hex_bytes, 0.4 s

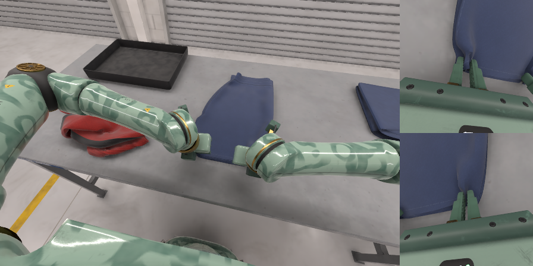R 153 450 220, 10 90 42, 97 0 -23, 6. L -7 452 255, 21 93 31, 97 -16 -16, 14. Base. Head 12 54. Camera 1270, 0 81 58, 100 0 0

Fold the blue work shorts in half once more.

800800800800800800F607FB80E8047F480C7FDEFC800800800800800
